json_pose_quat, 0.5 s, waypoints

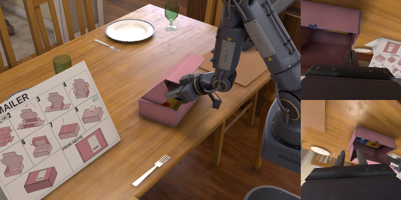R 447 -49 187, 60 7 -79, -39 89 -22, 37. L 490 188 128, 81 7 -58, -12 99 -4, 2. Base. Camera -94 1161 941, 45 -66 -59, -82 -57 0
{"right": {"position": [0.447, -0.049, 0.187], "rotation": [0.318, -0.229, 0.919, -0.041], "gripper": 0.037}, "left": {"position": [0.490, 0.188, 0.128], "rotation": [0.459, -0.061, 0.886, 0.009], "gripper": 0.002}, "base": [0.000, 0.000, 0.000]}

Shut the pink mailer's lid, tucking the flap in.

{"right": {"position": [0.468, 0.005, 0.228], "rotation": [0.162, -0.554, 0.813, -0.081], "gripper": 0.064}, "left": {"position": [0.490, 0.188, 0.127], "rotation": [0.452, -0.062, 0.890, 0.006], "gripper": 0.000}}
